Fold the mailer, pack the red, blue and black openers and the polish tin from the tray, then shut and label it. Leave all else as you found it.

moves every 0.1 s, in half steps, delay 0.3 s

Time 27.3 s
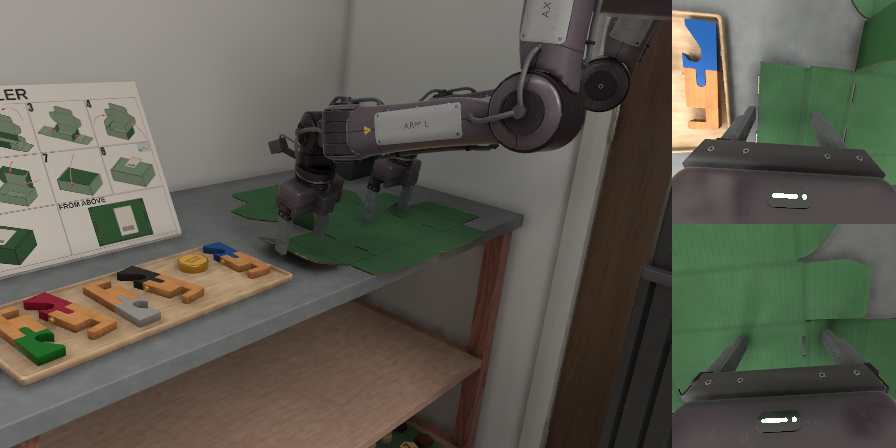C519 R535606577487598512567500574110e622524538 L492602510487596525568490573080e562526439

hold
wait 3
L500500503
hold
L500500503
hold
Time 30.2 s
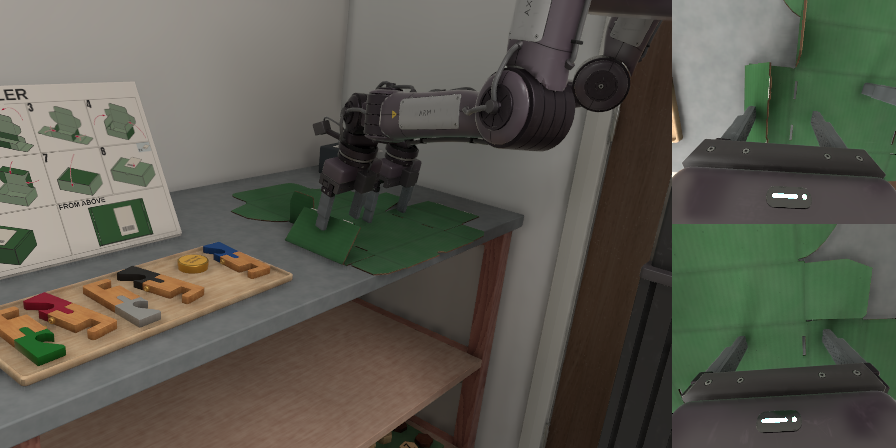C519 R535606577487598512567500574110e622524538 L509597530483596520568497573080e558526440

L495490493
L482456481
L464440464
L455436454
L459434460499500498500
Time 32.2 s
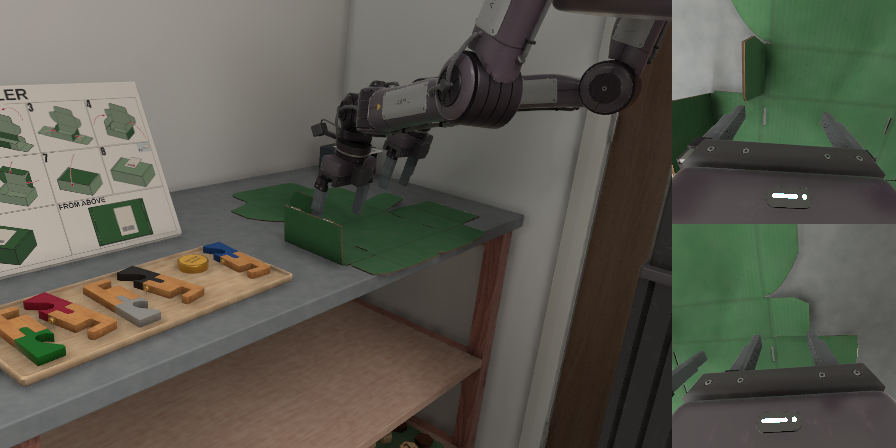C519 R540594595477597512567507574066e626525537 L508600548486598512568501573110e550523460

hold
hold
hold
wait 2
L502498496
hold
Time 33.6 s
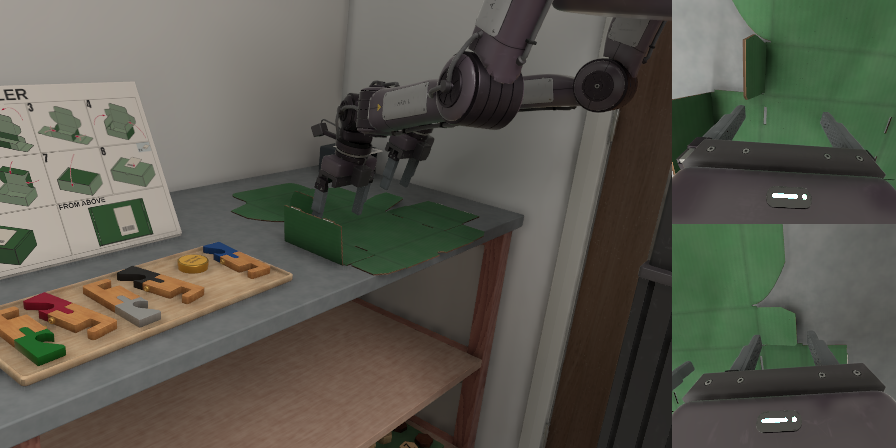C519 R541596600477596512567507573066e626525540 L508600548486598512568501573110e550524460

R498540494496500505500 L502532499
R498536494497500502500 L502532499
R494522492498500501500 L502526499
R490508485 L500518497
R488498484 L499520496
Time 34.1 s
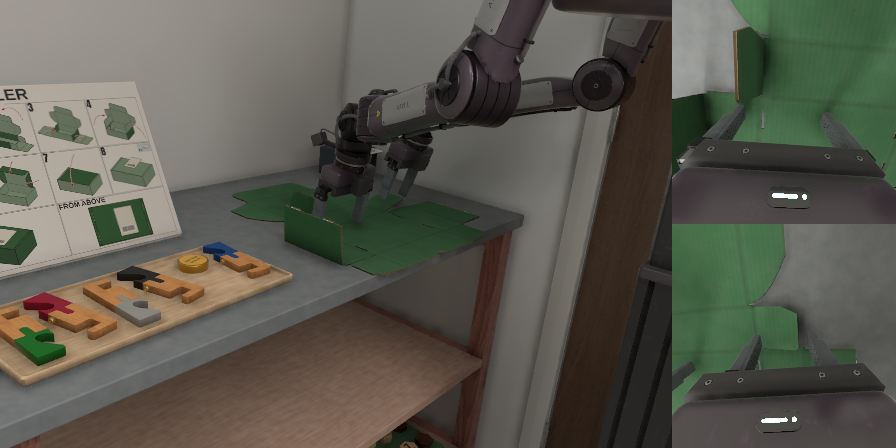C519 R541602599475596511567510573066e626524542 L508606548487598512568501573110e550523461

R490486493
R491474494498500501500
R486466488497500502500
R483462483497500502500
R479462478497500502500
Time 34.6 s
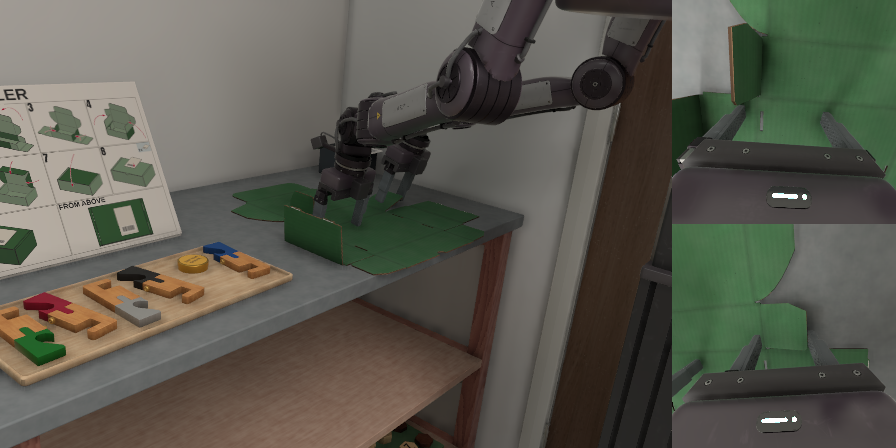C519 R539602596474596510567510573066e624524542 L508606548487598512568500573110e549523463

R474466474496500505500
R472470471495500506500
R471480469492498506500
R471496469489498508500
R468510466488500511500
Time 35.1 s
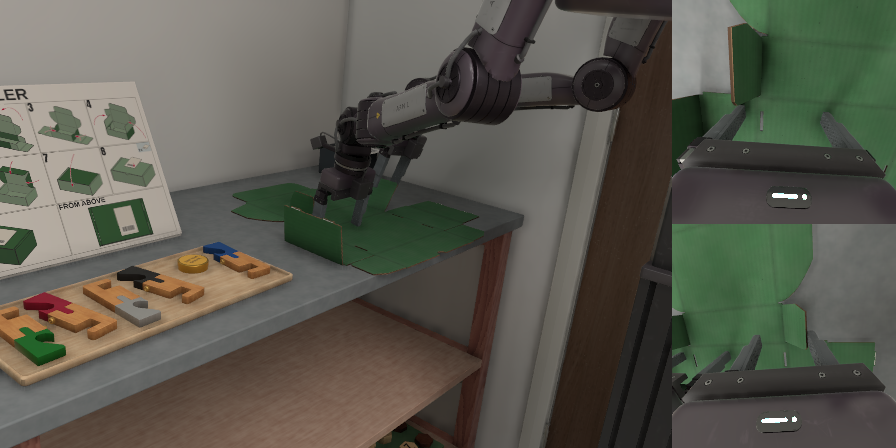C519 R534592591471595507567515572066e623524538 L508606548487598512568500573110e549523463

R466520463488500514500
R468530466487500512500
R472540471490500510500e483494507
R480540480495500506500e491496519
R492534489497500502500e496498518
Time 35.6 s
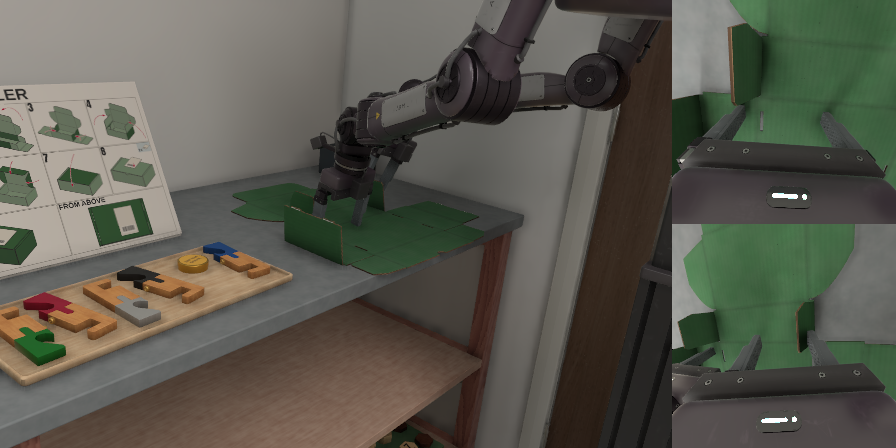C519 R525594582462592497565529571066e618524533 L508606548487598512568500573110e549523463

R500506500503500498500e503500510
R513470515510500490500e516504506
R530454525516500484505
R546458526519500482500
R566472517517500483514
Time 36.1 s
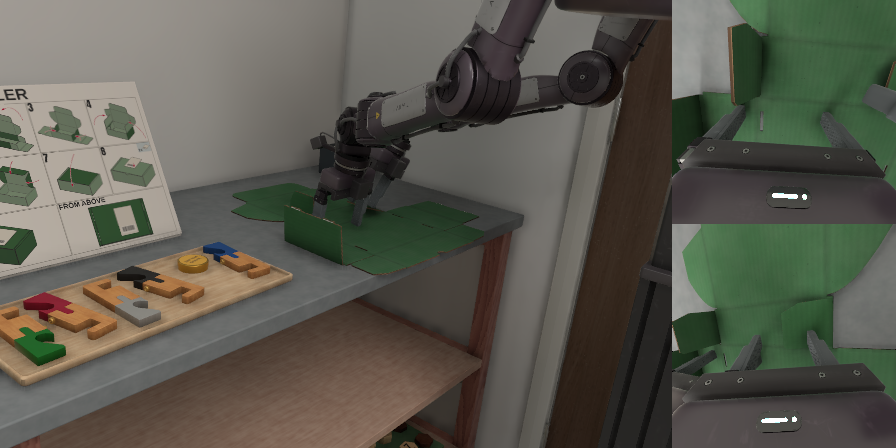C519 R522599579460592496564531570066e616523536 L508606548487598512568500573110e549523463

R584486501513500488500
R594498502509500491500
R600506520505500494500
R599512540505500497500
R598518551
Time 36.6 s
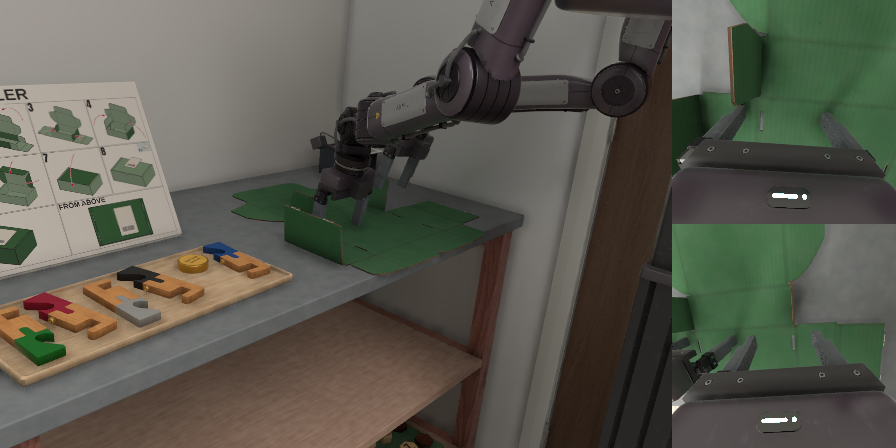C519 R540591582474596510567511573080e630526536 L508606548487598512568500573110e549522463

R589526549
R577538546500500497500
R556544534
R528546519
R509540506
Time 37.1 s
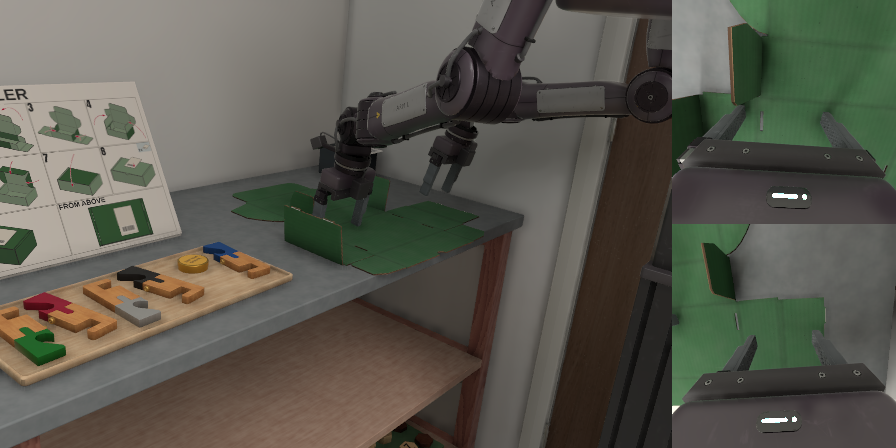C519 R566596594476596512567508574080e645526530 L508606548487598512568500573110e549522463

R498526501
R494512495
R490504490
R492502489
R494502492498500501500
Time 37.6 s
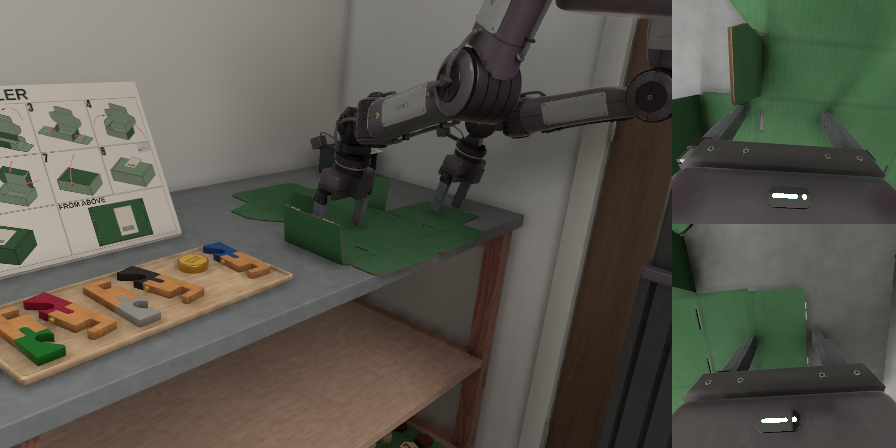C519 R572606597477596513567507574080e647526533 L508606548487598512568500573110e549522463

R497496495
R495486496
R495474496498500501500
R494466495
R489462491
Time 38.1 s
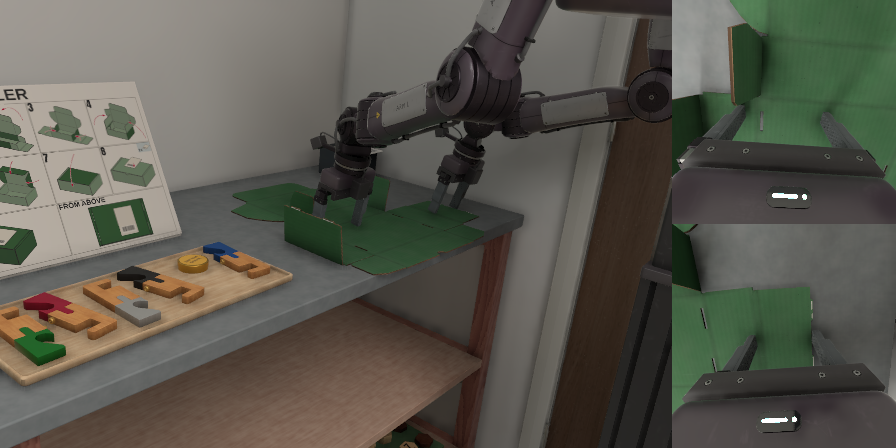C519 R570605596476596513567507573080e647526532 L508606548487598512568500573110e549522463

R484458484
R477458477
R471460469
R468468466
R475476476
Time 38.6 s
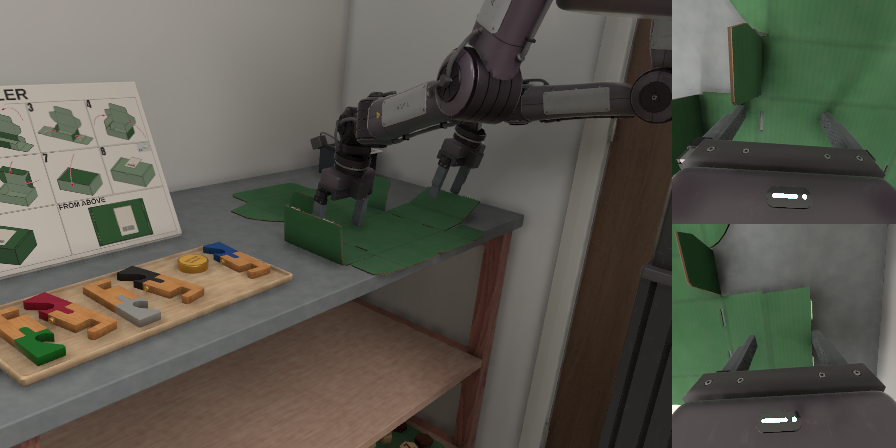C519 R569595594477596512568507573080e647526529 L508606548487598512568500573110e549522463

R490488493
R508496511498500501500
R523512525
R529530534
R528544532500500503500
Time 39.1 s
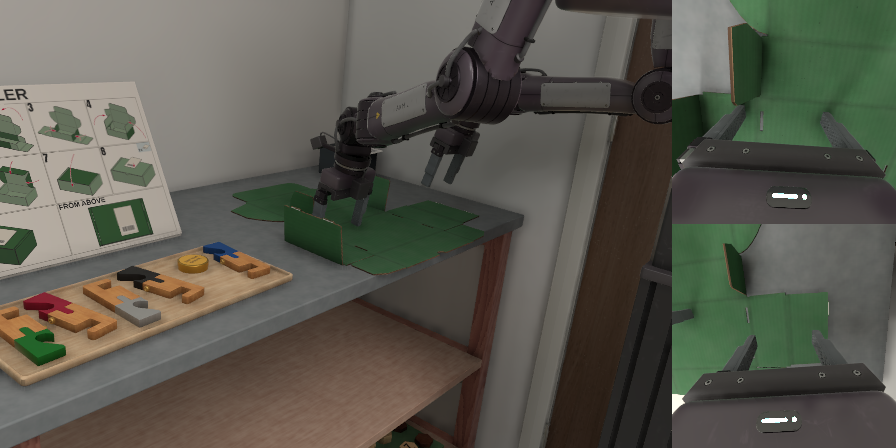C519 R564589589476596512567508573080e646526527 L508606548487598512568500573110e549522463

R522556524
R515554514498500501500
R507542507498500501500
R502524503
hold
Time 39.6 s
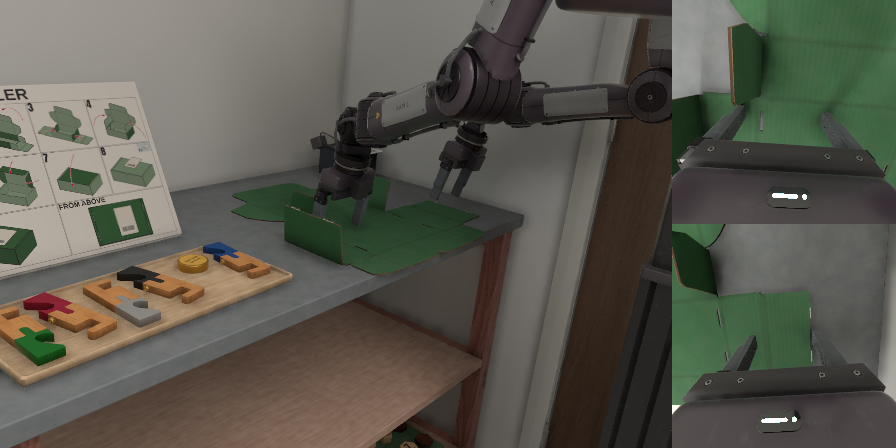C519 R571600596475596511567510573080e645526528 L508606548487598512568500573110e549522463

R500502500
hold
hold
hold
hold
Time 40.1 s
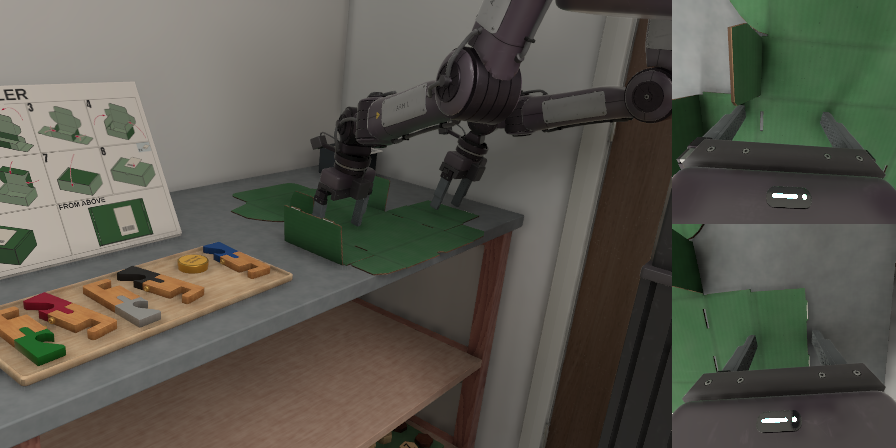C519 R571604597474596510567511573080e645526530 L508606548487598512568500573110e549522463

R496500501
hold
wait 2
R500502500503500498500
R501506502504500495500
R501510502
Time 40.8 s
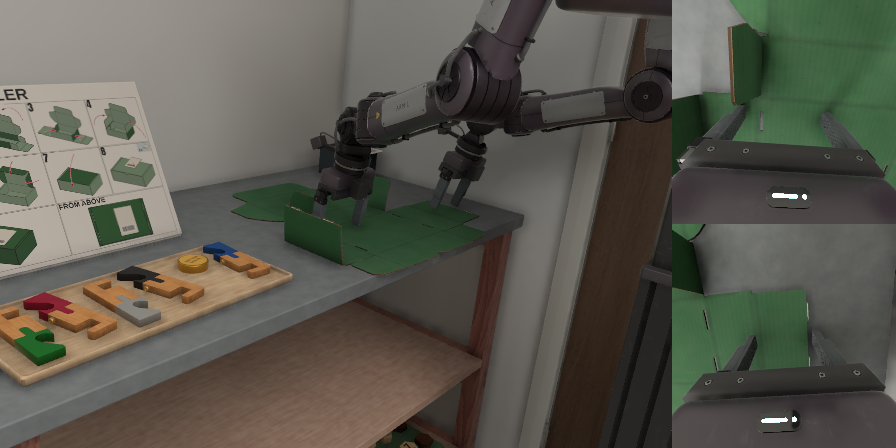C519 R571604597474596510567510573080e645526531 L508606548487598512568500573110e549522463

R497510500502500499500
R494506495
R491504491
R491504491
R493502493
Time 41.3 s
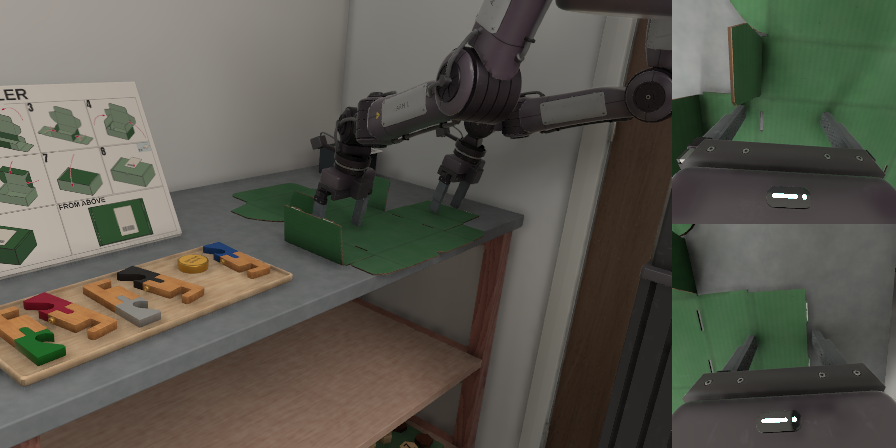C519 R571606597476596513568507573080e646526532 L508606548487598512568500573110e549522463

R493492493
R494482495
R494470495
R491462491498500501500
R486460488
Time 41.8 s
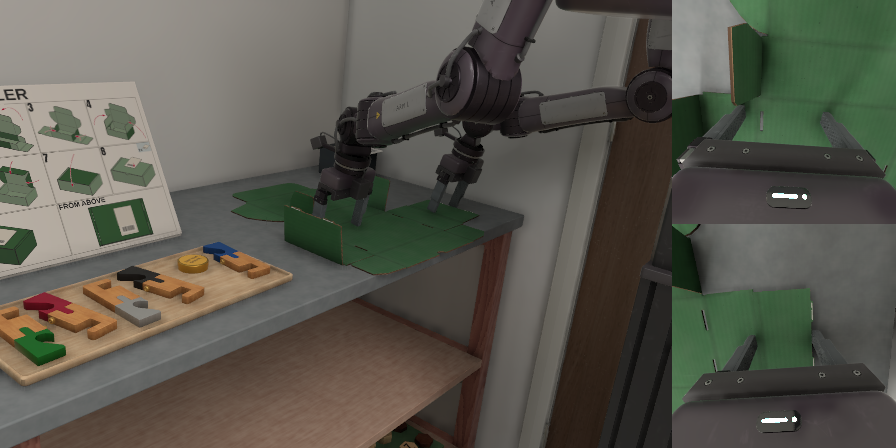C519 R570605596477596513568507573080e646526532 L508606548487598512568500573110e549522463

R482460481
R473458473
R468462466
R471472469
R479484478
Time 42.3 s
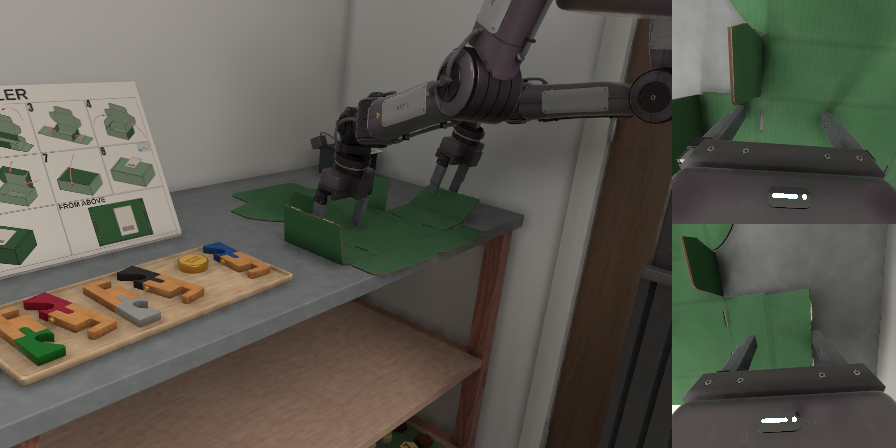C519 R567593593477596513568507573080e646526528 L508606548487598512568500573110e549522463

R496494498
R513504515498500504500
R524520527
R528536532 L501520494
R524550530498500501500
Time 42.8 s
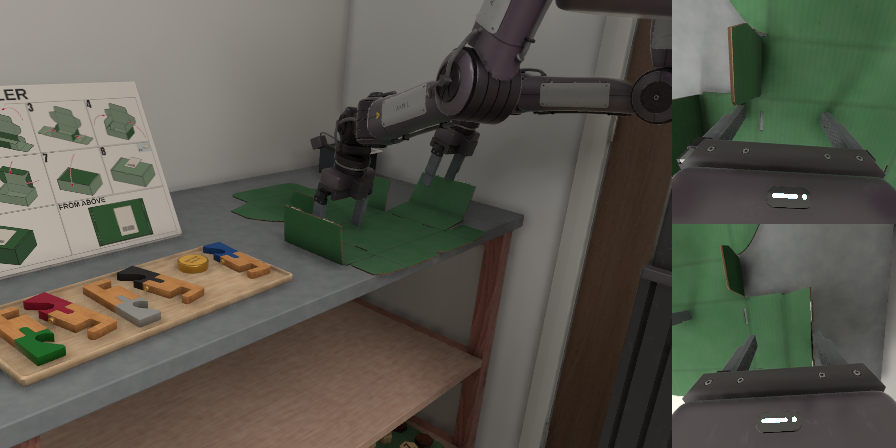C519 R565589591476596512568508573080e645526526 L508606548487598512568500573110e549522463

R520558520
R513548511498500501500
R505532507
R502516503
hold
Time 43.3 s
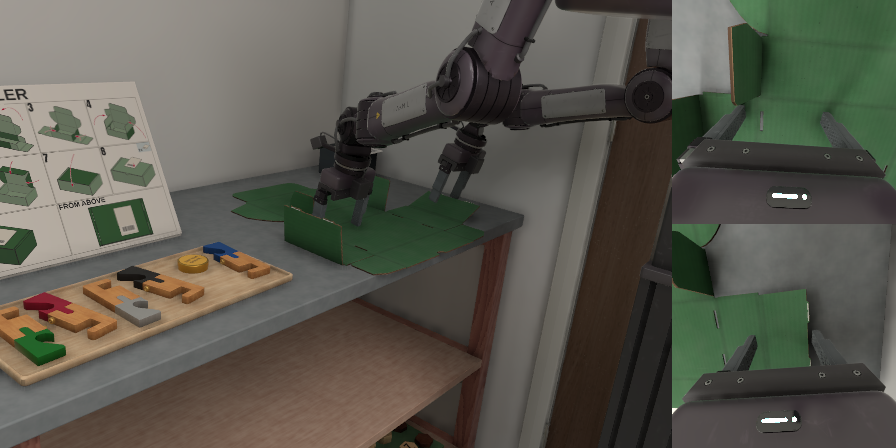C519 R571601597475596510568510573080e644526529 L508606548487598512568500573110e549522463

hold
hold
R491500491
R487498485
R488490487
R491480491
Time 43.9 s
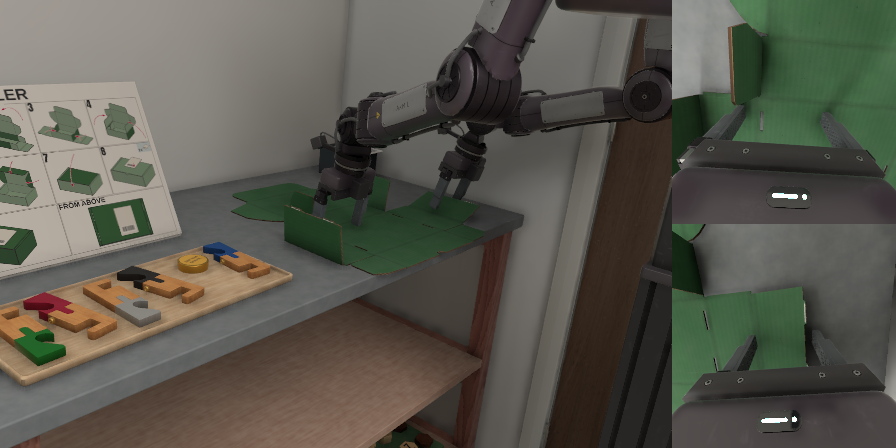C519 R571604597474596510567510573080e644526530 L508606548487598512568500573110e549522463

R489472488498500501500
R484466484497500502500
R479466478495498503500
R477468475495498503500
R472472471495500506500
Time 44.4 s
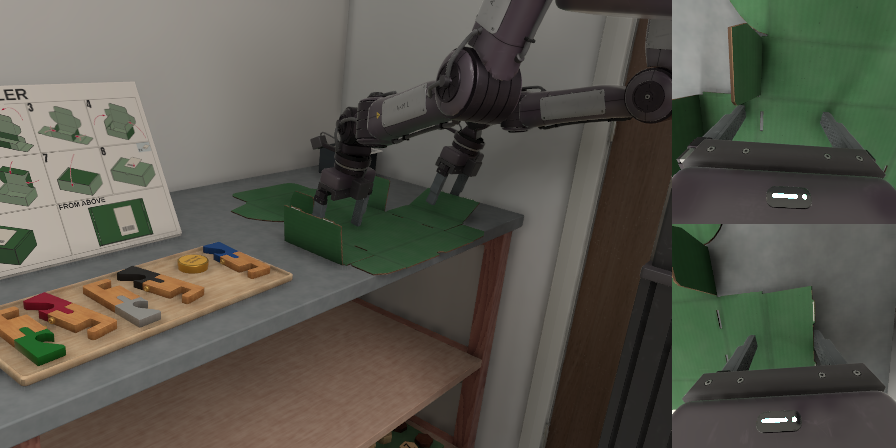C519 R568600594474596510568511573080e644526528 L508606548487598512568500573110e549522463

R471478469495500506500
R470486468
R470496468500498497500
R467508467507500493500
R467518467510500490500
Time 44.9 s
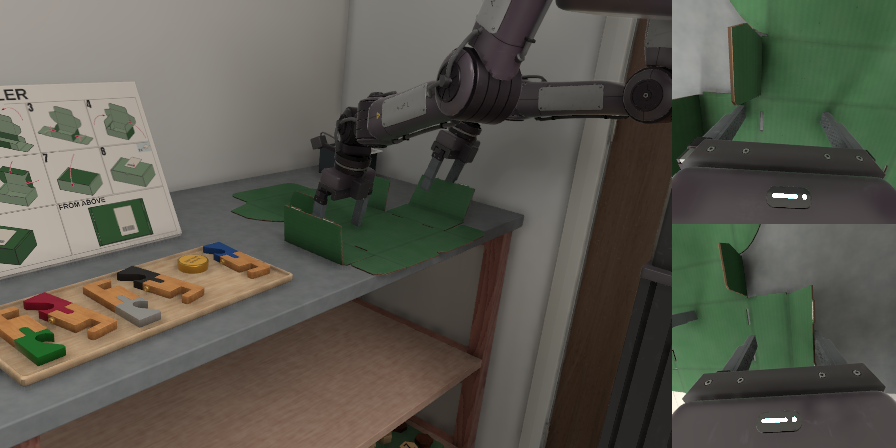C519 R563592588470595506567516572080e641526523 L508606548487598512568500573110e549522463

R468528466512500489500
R470536468510500490500
R476542473510500493500
R482544478507500495500
R490540485
